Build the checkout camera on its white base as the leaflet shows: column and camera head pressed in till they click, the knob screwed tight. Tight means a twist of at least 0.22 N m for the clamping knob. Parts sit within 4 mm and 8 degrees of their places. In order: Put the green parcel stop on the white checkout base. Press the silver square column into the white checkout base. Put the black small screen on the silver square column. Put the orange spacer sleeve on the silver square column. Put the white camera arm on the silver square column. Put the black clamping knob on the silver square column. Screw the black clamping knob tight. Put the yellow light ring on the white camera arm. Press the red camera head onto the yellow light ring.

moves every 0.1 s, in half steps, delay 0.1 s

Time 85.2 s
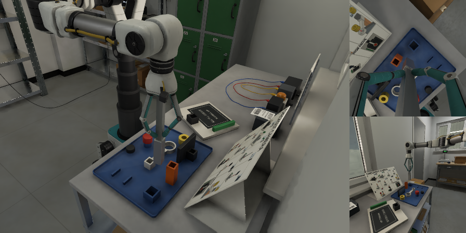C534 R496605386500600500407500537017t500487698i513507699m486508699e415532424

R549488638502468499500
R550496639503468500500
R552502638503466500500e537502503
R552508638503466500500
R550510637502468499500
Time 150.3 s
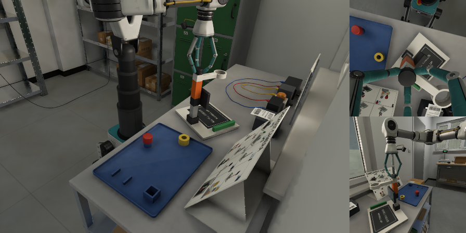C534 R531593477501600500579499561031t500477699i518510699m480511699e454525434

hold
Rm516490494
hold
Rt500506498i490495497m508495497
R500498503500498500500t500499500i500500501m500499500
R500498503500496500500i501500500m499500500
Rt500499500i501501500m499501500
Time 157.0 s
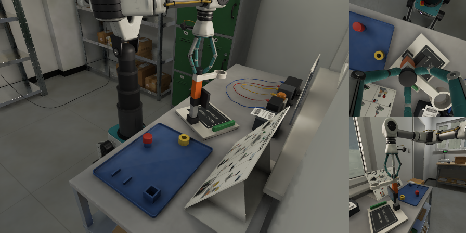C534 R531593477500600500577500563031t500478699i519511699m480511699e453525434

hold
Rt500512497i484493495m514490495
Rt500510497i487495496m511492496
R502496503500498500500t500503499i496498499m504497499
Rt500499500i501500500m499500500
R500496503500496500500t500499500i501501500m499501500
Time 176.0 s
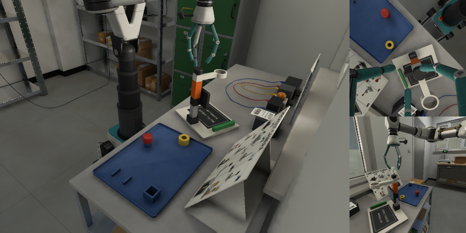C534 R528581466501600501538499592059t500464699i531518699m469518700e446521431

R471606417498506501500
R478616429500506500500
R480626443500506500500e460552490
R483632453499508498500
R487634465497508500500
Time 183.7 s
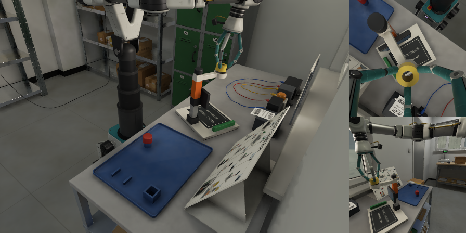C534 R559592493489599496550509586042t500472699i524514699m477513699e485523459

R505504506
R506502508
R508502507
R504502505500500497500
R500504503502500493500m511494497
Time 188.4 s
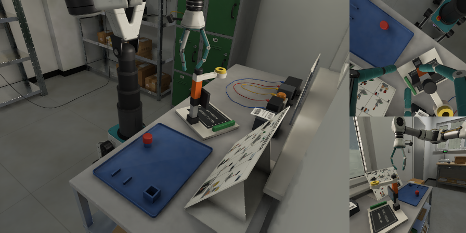C534 R517584460500600501551499586055t500466699i530517700m471517699e435523427

R398564428498500501500
R405574431
R408584436
R418594441
R425604445
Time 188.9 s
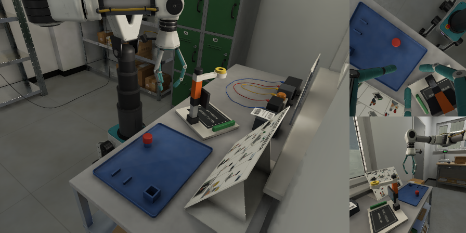C534 R493601443500600501551500586055t500466699i530517700m471517699e405531424

R438614456e430532509
R447620465e443530510
R462616476
R474610484
R484596492
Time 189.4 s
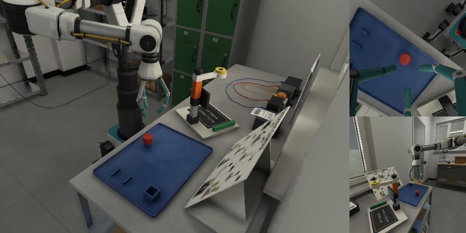C534 R482623435500600501551500586055t500466699i530517700m471517699e395536425

R492580496497500500500
R496552501
hold
hold
hold
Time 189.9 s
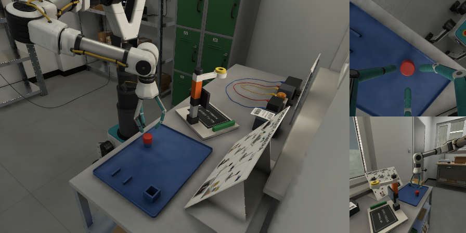C534 R480638433499600500551500586055t500466699i530517700m471517699e395542426

R500498503
hold
R500510503e493514500
R501534502502500499500e498522501
R500554503
R500560500
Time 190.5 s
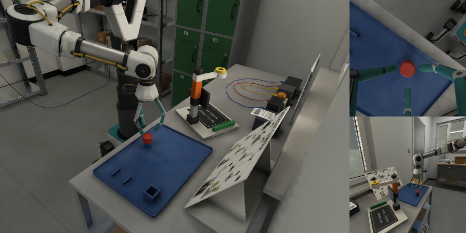C534 R480642433500600500551500586055t500466699i530517700m471517699e395543426

R500556503
R500550503
R500536503
R500520503
hold
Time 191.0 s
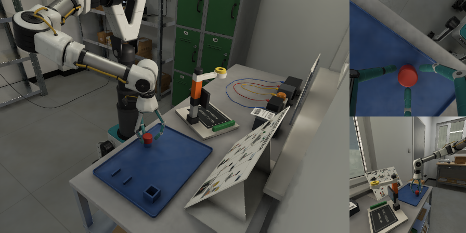C534 R480653433500600501551500586055t500466699i530517700m471517699e397548427

hold
Rt500505500i495497500m504498500
hold
Rt500505500i495497500m504498500
Rt500505500i495497500m504498500
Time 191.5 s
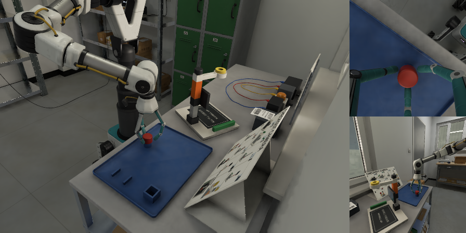C534 R480654433500600500551499586046t500471699i525514700m474515699e397548427

Rt500505500i495497500m504498500
Rt500505500i495497500m504498500
Rt500499500i499500499m504497500
Rt500505498i493496497m506496498
Rt500514496i482489494m516491495
Rt500517495i479488493m519490493
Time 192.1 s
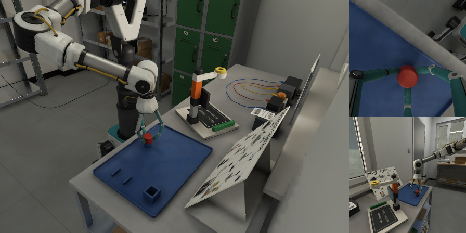C534 R480654433500600500551499586038t500474699i522512699m478513699e397548427

hold
Rm518489494
Ri481487493
hold
hold
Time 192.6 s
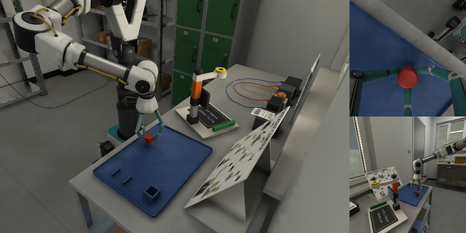C534 R480654433500600500551499586035t500476699i521512699m479513699e397548427

R500478503
R500456503
R500426503
R502406503
R505388506
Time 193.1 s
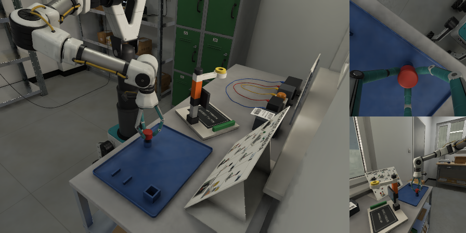C534 R480646433500600500551499586035t500476699i521512699m479513699e396546426

R509374509
R515366514500500500500i481487493m519490493e496454495
R521362519
R529362526t500516496i479486493m520489493
R535364531t500515496i480487493m518489494
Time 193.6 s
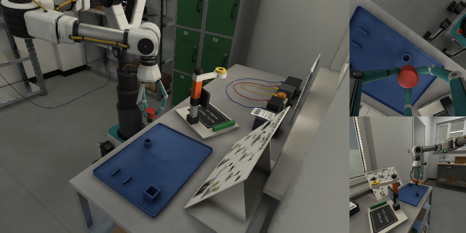C534 R484617436501600500551499586035t500476699i521512699m479513699e395536425

R544370537
R555376544
R563384553500500500500e572462494
R572392558e585460497
R580402565e593460502
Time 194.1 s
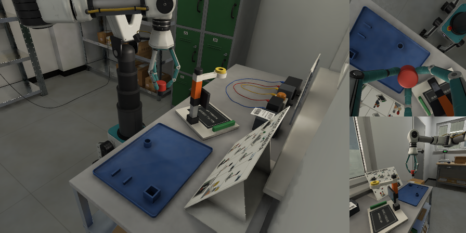C534 R494594443501600500551499586035t500476699i521512699m479513699e405530424

R586412571e600460508
R593424576
R599434578
R603446583
R606454584
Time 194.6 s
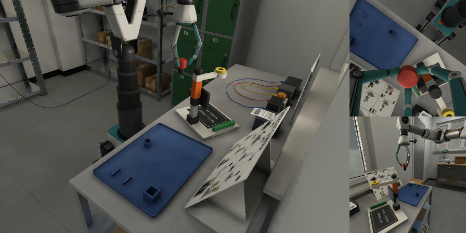C534 R513577458501600500551499586035t500476699i521512699m479513699e429521426

R605460586
R605466586
R608472587
R608478587500500497500
R608492587
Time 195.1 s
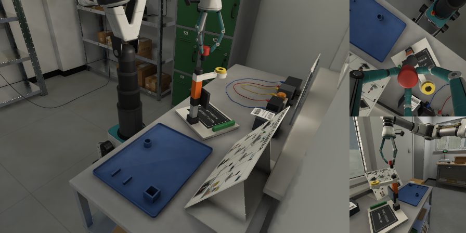C534 R536569475500600500551499586035t500476699i521512699m479513699e455516436

R603504583
R590524573
R573542558
R547556540t500517495i478485492m521487492
R526558526t500514496i480487493m518489493
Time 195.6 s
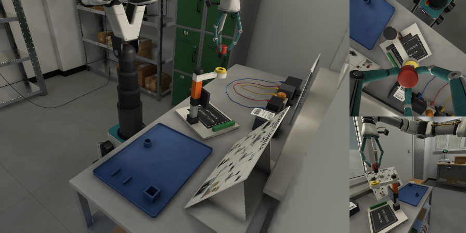C534 R556574490500600501551499586035t500476699i521512699m479513699e476515451

R511540512
Rm518489494
hold
hold
hold
R500510503
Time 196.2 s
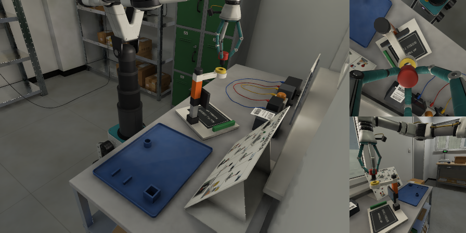C534 R558580492501600501551499586035t500476699i521512699m480513699e478519452

R498520504
R498526504
R500524503
R500520503
R501518504
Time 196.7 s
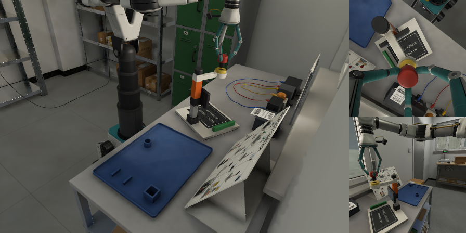C534 R558584492501600501551499586035t500476699i521512699m480513699e478521452

R501516504
R500514503
R500508503
hold
hold
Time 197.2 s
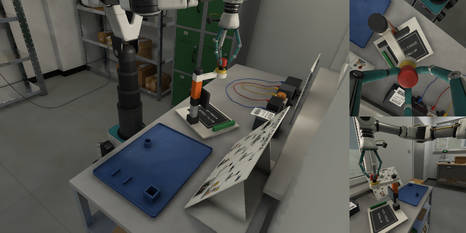C534 R558588492501600501551499586035t500476699i521512699m480513699e478523452

hold
R498518504
R498536504500498500500
R500550503m517488493
R501552502t500517496i477486492m520486493
R501542502t500520495i474485491m522486492
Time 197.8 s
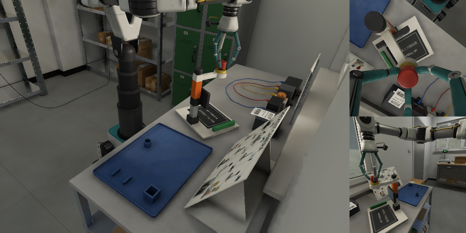C534 R558591492502600501550498587035t500476698i521511699m480512698e478525451

R501530502t500522493i471484489m526485491
hold
hold
hold
R500516503
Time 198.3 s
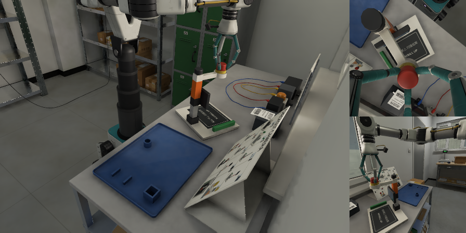C534 R558594492502600501550498587035t500477698i521512699m479512698e478527452

R500508503
R500500503
R500494503
R500494503
R500494503
Rt500518495i476486491m522487492
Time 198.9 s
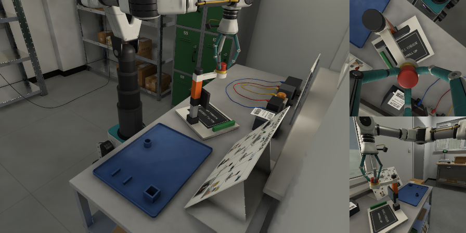C534 R558593492501600501550498587035t500477698i521512699m479512698e478526452

Rt500515496i480488493m518489494
Rt500517496i477487492m521488493
Rt500520494i474485490m523486491
Rt500510497i487492496m512493496
Rt500500499i500500501m500500501
Rt500499500i501500500m499500500
Rt500499500i501501500m499501500
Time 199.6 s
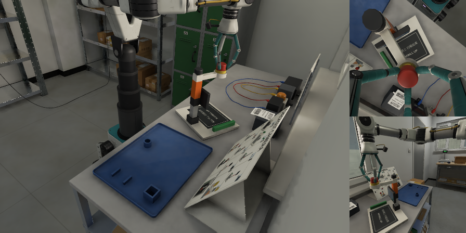C534 R558593492501600501550498587039t500474698i523513700m478513699e478526452

Rt500498500i501501499m498501499
Rt500498500i501501500
Rt500495500i505503499m496502500
Rt500496501i504503500m496502501
Rt500497501i503502500
Rt500498501
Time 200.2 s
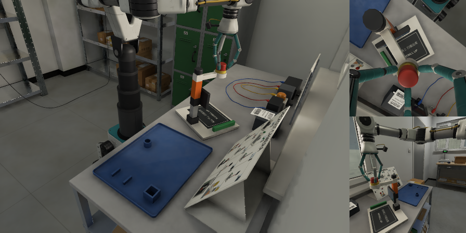C534 R558593492501600501550499587051t500468699i528516699m473516699e478526452

Rm499501500
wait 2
R497470502t500495500i505503500m495503500
R492442499t500489500i510506500m490505500
R469420488t500485500i514508500m487507500
R442420475t500484500i515508500m486508500
R416426460t500484500i514508500m485509500
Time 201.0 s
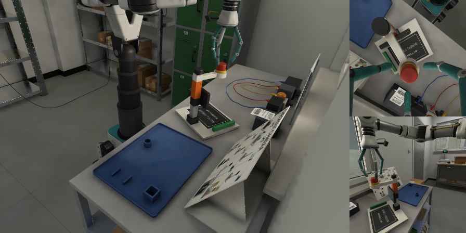C534 R556584491502600501550499587080t500453700i540524699m460523700e477522451

R399438450500500503500t500484500i514508500m485509500
R389446447t500489500i510506500
R391452449
R399458453
R413462459e417472461
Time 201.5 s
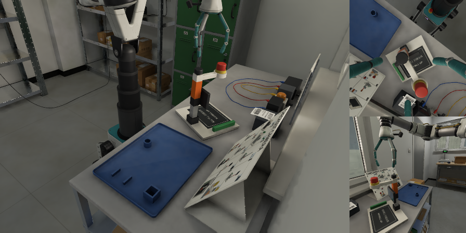C534 R534572480501600501550499587119t500434700i557533700m443533700e459517438

R441474474
R472486488500500503500
hold
hold
R501498504
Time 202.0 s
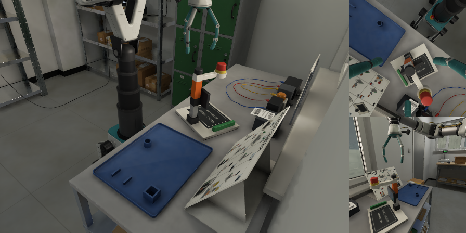C534 R525568475500600501550499587119t500434700i557533700m443533700e448513433

hold
hold
hold
hold
hold
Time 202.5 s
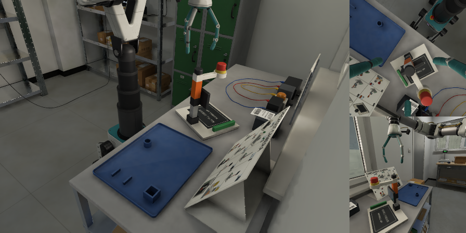C534 R525568475500600501550500587119t500434700i557533700m443533700e449513433

hold
hold
hold
hold
hold
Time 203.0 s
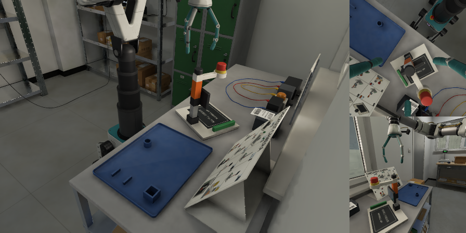C534 R525568475500600501550499587119t500434700i557533700m443533700e449513433

done
